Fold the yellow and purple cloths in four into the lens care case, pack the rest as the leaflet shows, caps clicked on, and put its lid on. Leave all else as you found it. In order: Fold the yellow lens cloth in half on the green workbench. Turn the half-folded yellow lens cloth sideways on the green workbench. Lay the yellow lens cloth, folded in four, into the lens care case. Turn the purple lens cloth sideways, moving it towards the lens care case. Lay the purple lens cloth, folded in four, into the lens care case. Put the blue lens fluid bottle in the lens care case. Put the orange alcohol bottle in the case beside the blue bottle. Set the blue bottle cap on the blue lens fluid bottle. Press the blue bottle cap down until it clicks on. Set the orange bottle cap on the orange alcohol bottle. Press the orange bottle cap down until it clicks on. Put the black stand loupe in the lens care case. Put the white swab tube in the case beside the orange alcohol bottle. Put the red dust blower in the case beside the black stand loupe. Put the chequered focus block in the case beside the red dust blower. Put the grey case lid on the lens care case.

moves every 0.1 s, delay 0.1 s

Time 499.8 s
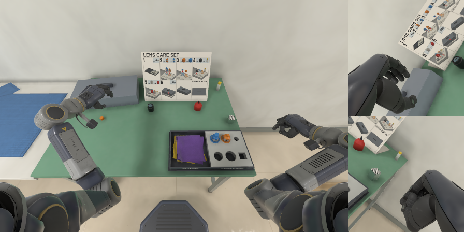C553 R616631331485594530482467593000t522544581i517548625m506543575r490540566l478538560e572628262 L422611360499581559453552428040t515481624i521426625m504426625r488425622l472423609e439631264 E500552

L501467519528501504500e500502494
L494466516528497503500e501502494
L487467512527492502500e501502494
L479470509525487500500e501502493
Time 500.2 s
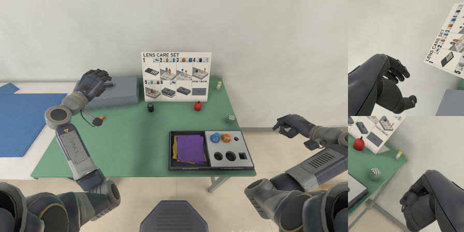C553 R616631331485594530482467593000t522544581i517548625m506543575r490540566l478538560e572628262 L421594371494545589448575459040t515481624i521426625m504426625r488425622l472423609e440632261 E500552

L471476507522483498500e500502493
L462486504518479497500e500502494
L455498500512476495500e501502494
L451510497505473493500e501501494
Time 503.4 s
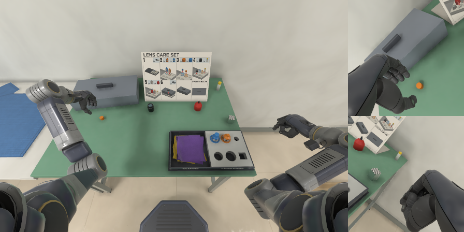C553 R616631331485594530482467593000t522544581i517548625m506543575r490540566l478538560e573628262 L395629361500600500499500400040t515481624i521426625m504426625r488425622l472423609e427620281 E500552

hold
hold
L499499499
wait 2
L499500499r500501500
L498504502
L497509505t500499500m500501500l500501500
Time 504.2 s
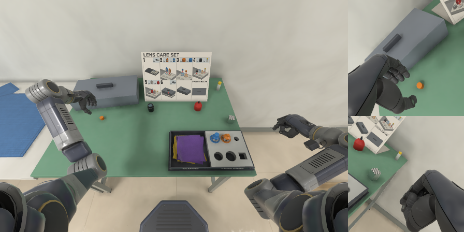C553 R616631331485594530482467593000t522544581i517548625m506543575r490540566l478538560e573628262 L395629361500600500499500400040t515481624i521426625m504426625r488425622l472423609e427619281 E500552

L496515509
L494519511
L494522511i500501500
L494523510i500501500r500501500
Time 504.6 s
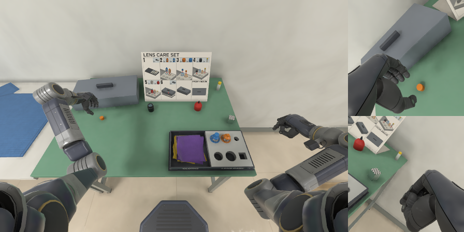C553 R616631331485594530482467593000t522544581i517548625m506543575r490540566l478538560e573628262 L393636366500600500499500400039t515480624i521426625m504427625r488426622l472424609e426619282 E500552

L495525509
L496525508
L497526506
L497526504
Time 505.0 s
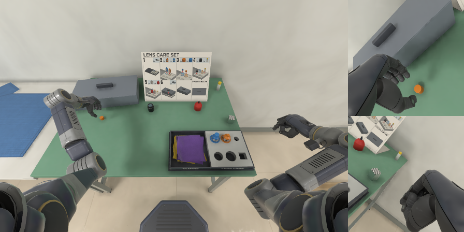C553 R616631331485594530482467593000t522544581i517548625m506543575r490540566l478538560e573628262 L391648370500600500499500400038t515480624i521427625m504427625r488426622l472424609e426619282 E500552

L498525502
L499523500
L499518499
L500513499
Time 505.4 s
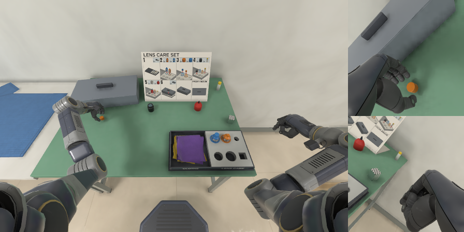C553 R616631331485594530482467593000t522544581i517548625m506543575r490540566l478538560e573628262 L390659371500600500499500400038t515480624i521427625m504427625r488426622l472424609e427620281 E500552

L500506499
hold
L500499499
hold
Lt500497500i500504500m500504500r500504500l500504500
Lt500496500m500505500r500505500l500505500
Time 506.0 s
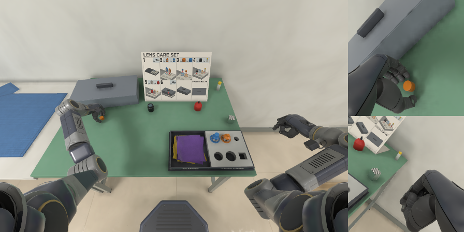C553 R616631331485594530482467593000t522544581i517548625m506543575r490540566l478538560e573628262 L390662371500600500499500400038t515480624i521427625m504427625r488426622l472424609e427620280 E500552

Lt500496500i500505500m500505500r500505500
Lt500496500i500505500m500505500r500505500l500505500
Lt500496500i500505500m500505500r500505500l500505500
Lt500496500i500505500m500505500r500505500l500505500
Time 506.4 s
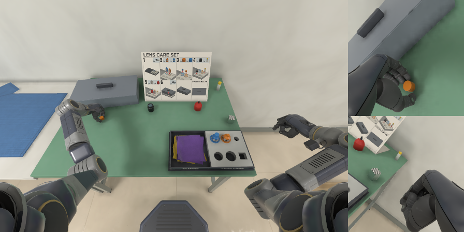C553 R616631331485594530482467593000t522544581i517548625m506543575r490540566l478538560e573628262 L390662371500600500499500400028t515476624i521432625m504432625r488432622l472429609e427620280 E500552

Lt500496500i500505500m500505500r500505500l500506500
Lt500496500i500505500m500505500r500505500l500506500
Lt500496500i500505500m500505500r500505500l501506500
Lt500501500i500501500m500505500r500505500l501506500
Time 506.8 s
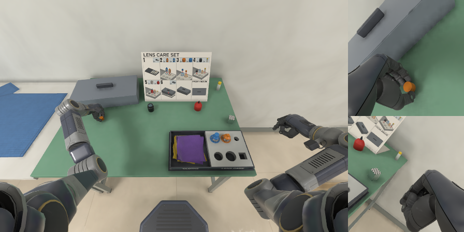C553 R616631331485594530482467593000t522544581i517548625m506543575r490540566l478538560e573628262 L390662371500600500499500400018t515472624i521438626m504439625r488439622l472437609e427620280 E500552

Lm500505500r500505500l500506500
Li500499500m500506500r500505500l500506500
Lt500494499i500503499m500500499l500503500
Lt501489498i500506499m500500499
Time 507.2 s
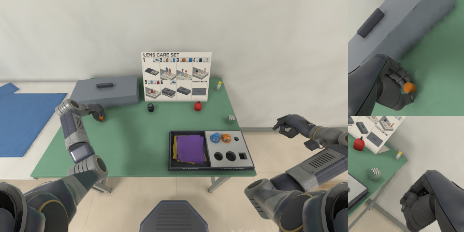C553 R616631331485594530482467593000t522544581i517548625m506543575r490540566l478538560e573628262 L390661371500600500499500400017t515474625i521439626m504444626r488445622l472445610e427620280 E500552

Lt501487497i500506498
Lt500490498m501503499r500501500
Li499506498
Lt500492498
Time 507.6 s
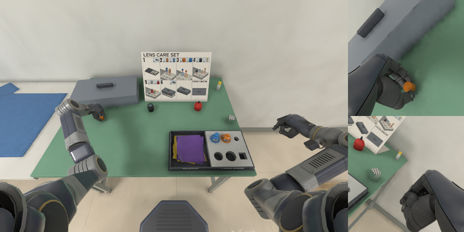C553 R616631331485594530482467593000t522544581i517548625m506543575r490540566l478538560e573628262 L390661371500600500499500400014t515470624i521439626m504442626r488447622l472445610e427620280 E500552

Lm500504498
L500498499
L500490499
L501481498
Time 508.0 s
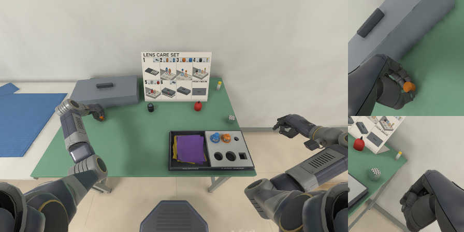C553 R616631331485594530482467593000t522544581i517548625m506543575r490540566l478538560e573628262 L390661371500600500499500400014t515470624i521439626m504443626r488447622l472445610e427620280 E500552

L502475497
L505473496500501500500
L511476494500504500500
L518480492500505500500
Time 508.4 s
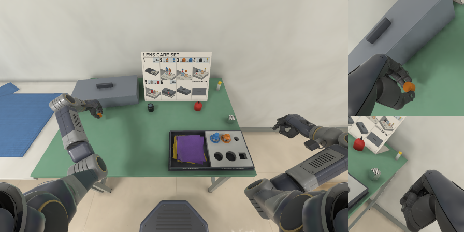C553 R616631331485594530482467593000t522544581i517548625m506543575r490540566l478538560e573628262 L392650370500600500498500400014t515470624i521440626m504443625r488447622l472445610e427620281 E500552

L526483490500505500500
L533484489500506500500
L539486488499506499500
L544487487499506499500t500490497i500507498
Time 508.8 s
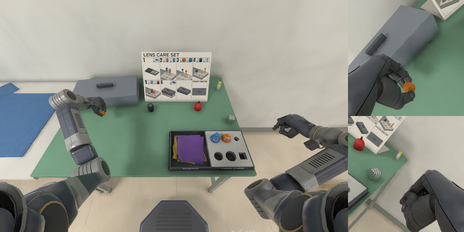C553 R616631331485594530482467593000t522544581i517548625m506543575r490540566l478538560e573628262 L402643367499600501491501400014t515470624i521440626m504443625r488447622l472445610e430622278 E500552

L547489486500506500500t500488497i500508498
L549491486500505500500
L549492486500505499500m500504498
L548493487500506499500
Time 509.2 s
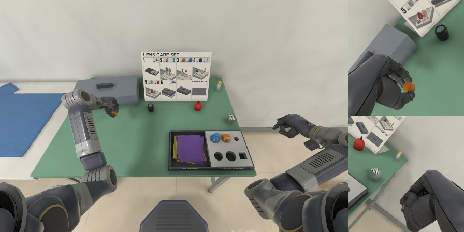C553 R616631331485594530482467593000t522544581i517548625m506543575r490540566l478538560e572628262 L423639361499600500482500402014t515470624i521440626m504442626r488447622l472445610e437627273 E500552

L546495488499506500500
L544496489499505500500
L541497490500505499500
L540497491500506499500t501490498i499507498
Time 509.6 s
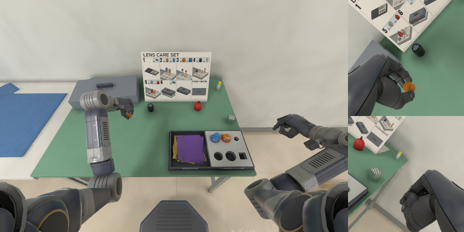C553 R616631331485594530482467593000t522544581i517548625m506543575r490540566l478538560e572628262 L444636356499600500474500403014t514470624i521440626m503443625r488447622l472445610e441629269 E500552

L540497491500506500500t501492498i500506498m501503499
L540498491500505500500
L540498491500505499500
L540497492500505499500
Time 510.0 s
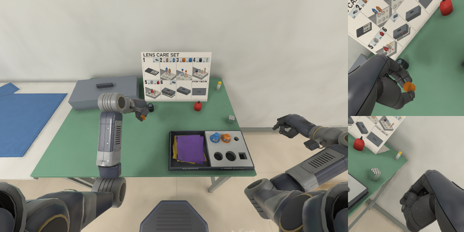C553 R616631331485594530482467593000t522544581i517548625m506543575r490540566l478538560e572628262 L462635352500600500466500406014t515470625i522440626m504442626r488447622l472445610e445630267 E500552

L541498492500505500500
L541498492500506500500
L540498492500506500500
L540498492500505499500
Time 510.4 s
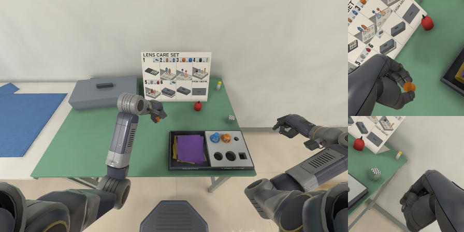C553 R616631331485594530482467593000t522544581i517548625m506543575r490540566l478538560e572628262 L481635349500600500458500409014t515470624i522440626m504442626r488447622l472445610e448630268 E500552

L541498492500505499500
L541499492500505500500
L540499492500505500500
L541498492501506499500
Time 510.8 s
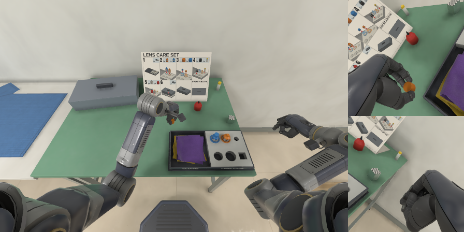C553 R616631331485594530482467593000t522544581i517548625m506543575r490540566l478538560e572628262 L499634345500600499451499413014t515470624i522440626m504442626r488447622l472445610e452628271 E500552

L541499491501506499500
L540499491500505500500
L540499492500505500500
L541499492500505499500
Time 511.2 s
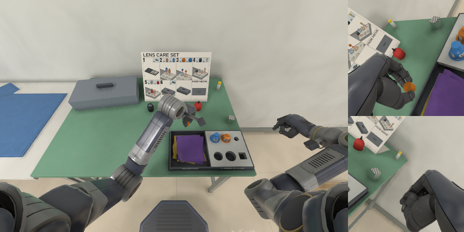C553 R616631331485594530482467593000t522544581i517548625m506543575r490540566l478538560e572628262 L520634342500600500443500418014t515470624i522440626m504442626r488447622l472445610e460625276 E500552

L541499491500505499500
L541500490500505500500
L542500490501505500500
L542500490501505499500t502491498i499506498
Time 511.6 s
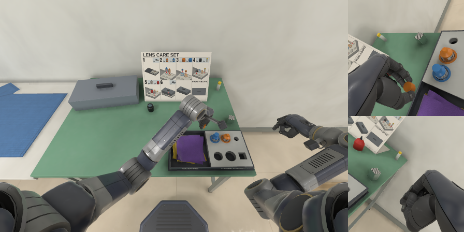C553 R616631331485594530482467593000t522544581i517548625m506543575r490540566l478538560e572628262 L537634338500600499437499422014t515470624i522440626m504442626r488447622l472445610e466621279 E500552

L540501490500506499500t502490498i499507498
L538502491500505500500t502488497m500504498
L534504493500504500500i499508497
L529506494500503499500
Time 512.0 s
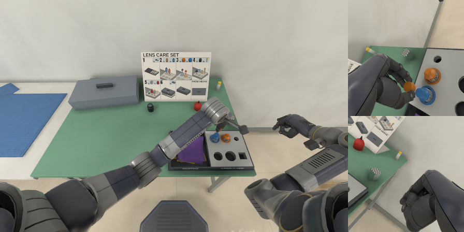C553 R616631331485594530482467593000t522544581i517548625m506543575r490540566l478538560e572628262 L555635335499600500431499427014t516470625i522440626m504442626r488447622l472445610e475615282 E500552

L522509496
L514511497501501499500t501490497i499507498m500503499
L506508498t501491498
Lt500492498i500506498
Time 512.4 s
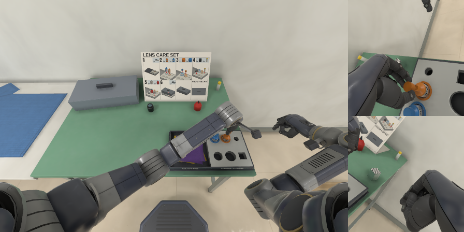C553 R616631331485594530482467593000t522544581i517548625m506543575r490540566l478538560e572628262 L566639333500600500429500430014t516470625i521440626m504443625r488447622l472445610e480612282 E500552

Li500507498
hold
hold
hold
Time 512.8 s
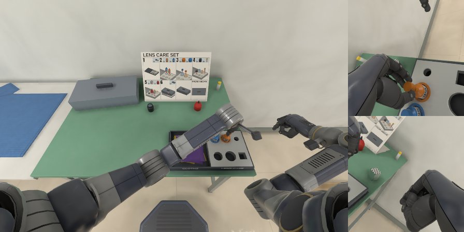C553 R616631331485594530482467593000t522544581i517548625m506543575r490540566l478538560e572628262 L567640333500600500429500430014t516470625i521440626m504443626r488447622l472445610e480612281 E500552

hold
L498499500
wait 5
L499500499
L500501499
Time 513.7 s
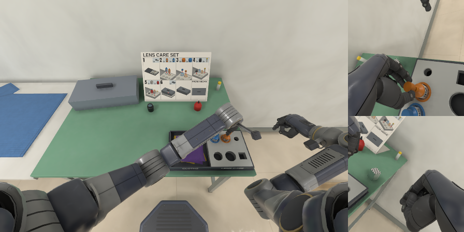C553 R616631331485594530482467593000t522544581i517548625m506543575r490540566l478538560e572628262 L566640333500600500429500430014t515470625i521440626m504443626r488447622l472445610e480612282 E500552

L500502498
hold
L499501499
L499502499
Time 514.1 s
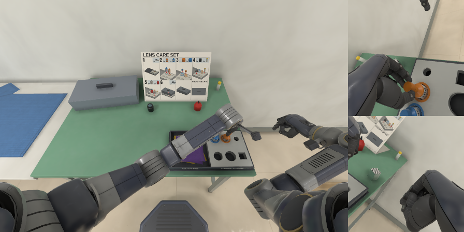C553 R616631331485594530482467593000t522544581i517548625m506543575r490540566l478538560e572628262 L567641333500600500429500430014t515470625i521440626m504443626r488447622l472445610e480612281 E500552

L499502499
L499502499
L499502499
L499502499
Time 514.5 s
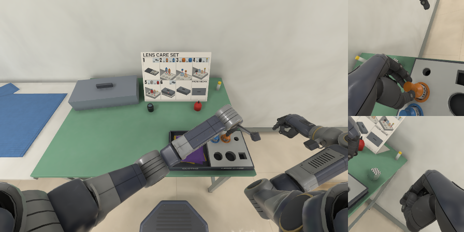C553 R616631331485594530482467593000t522544581i517548625m506543575r490540566l478538560e572628262 L567642333500600500429500430014t515470625i521440626m504443626r488447622l472445610e480613281 E500552

L499502499
L499502499
L499502499
L499502499
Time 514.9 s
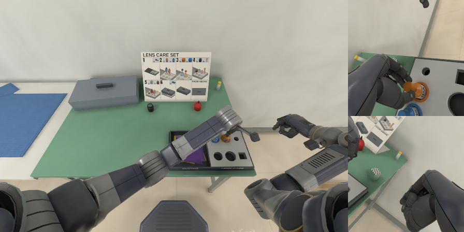C553 R616631331485594530482467593000t522544581i517548625m506543575r490540566l478538560e572628262 L567643333500600500429500430014t515470625i521440626m504443626r488447622l472445610e480613281 E500552

L499502499
L499501499
L499501499
L499502499
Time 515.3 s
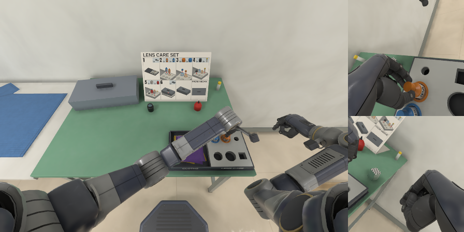C553 R616631331485594530482467593000t522544581i517548625m506543575r490540566l478538560e572628262 L567644333500600500429500430014t515470625i521440626m504443626r488447622l472445610e480613281 E500552

L499502499t499492498
L499502499
L499502499
L499502499
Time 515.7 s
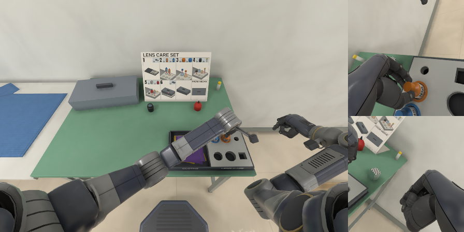C553 R616631331485594530482467593000t522544581i517548625m506543575r490540566l478538560e572628262 L567646333500600500429500430014t514470624i521440626m504443626r488447622l472445610e480613280 E500552

L499501499
L499501499
hold
hold
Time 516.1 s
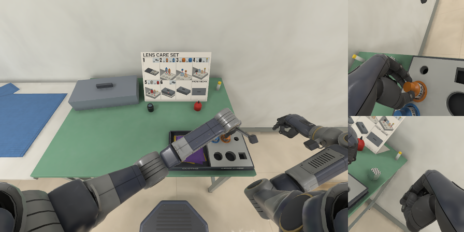C553 R616631331485594530482467593000t522544581i517548625m506543575r490540566l478538560e572628262 L567646333500600500429500430014t514470624i521440626m504443626r488447622l472445610e480613280 E500552

Lt501493498i499505498m500502499
Lt500498500i500502500m500501500
Lt500501500i500499500m500499500r500499500l500499500
Lt500502500i500498500m500498500r500497500l500497500
Lt500503500i500496500m500496500r500496500l500496500
Lt500504500i500495500m500495500r500495500l500495500
Lt501510500i500488500m500487500r500484500l500482500
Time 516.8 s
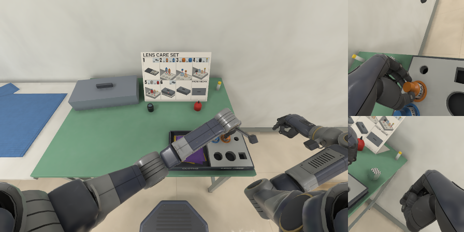C553 R616631331485594530482467593000t522544581i517548625m506543575r490540566l478538560e572628262 L567647333500600500429500430019t514473625i521438626m504441626r488445622l472443609e480613280 E500552

Lt501506500i500490500m500488500r500486500l500484500
Ll500489500
Li500498500r500494500l500495499
Lt500499500
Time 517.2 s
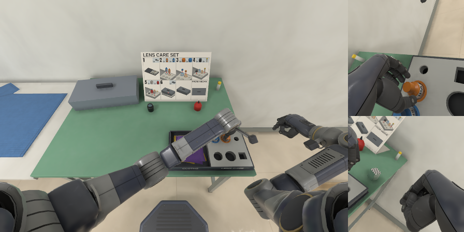C553 R616631331485594530482467593000t522544581i517548625m506543575r490540566l478538560e572628262 L567647333500600500429500430038t515480625i521427626m504428626r488430622l472426610e480613280 E500552

hold
hold
hold
L499489499t500501500i500499500m500499500r500499500
L498479499t500503500i500498500m500497500r500497500l500498500
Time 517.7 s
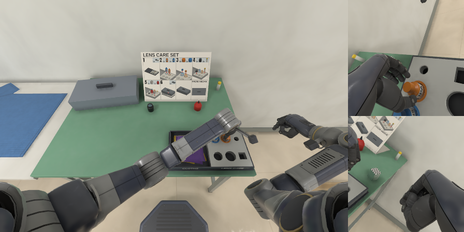C553 R616631331485594530482467593000t522544581i517548625m506543575r490540566l478538560e572628262 L567647333500600500429500430038t515479625i521427626m504427626r488427622l472424609e480613280 E500552

R498498499 L497477499500499500500
R497498499 L495480500500498500500t500503500i500498500r500497500l500497500
R495499499 L485483503500496500500i500498500m500498500
R494499499 L473487506500495500500t500503500i500497500m500498500r500497500l500497500
